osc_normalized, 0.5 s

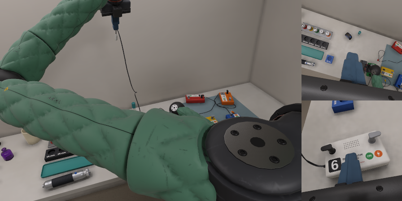R 798 232 43, -7 78 -63, 100 9 0, 0. L 844 325 645, 47 6 -88, 10 -99 -2, 0. Camera -66 406 845, 82 -18 -54, -26 -96 -8

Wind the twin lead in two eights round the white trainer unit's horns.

[-0.002, 0.004, -0.006, 0.009, -0.005, 0.003, 1.00, 0.568, 0.039, -0.047, 0.009, -0.006, 0.000, 1.00]
